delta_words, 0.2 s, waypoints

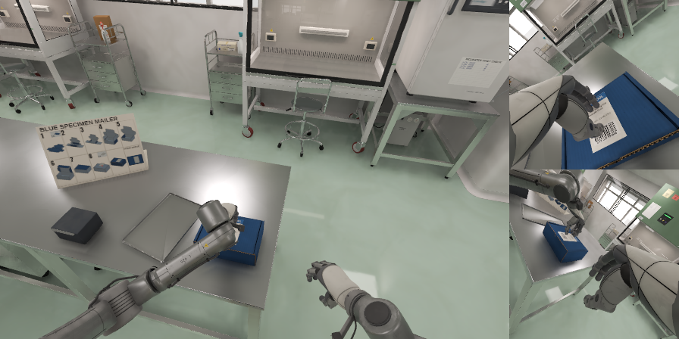R 195 703 296, -9 97 24, -34 -26 90, 40, tips 14 23 134, 25 79 136, 6 78 135, -11 79 131. L -71 783 551, -1 100 0, -20 0 -98, 33, tips 15 -27 134, 25 -75 135, 6 -76 135, -11 -75 131. Base. Camera 894, 2 66 75, 100 -3 0

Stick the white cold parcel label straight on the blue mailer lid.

R tipaway 0 open 1t500500500i500500500m500499499r500500500 L near 2 close 12t501492500i500505500m500506500r500505500 B500500500
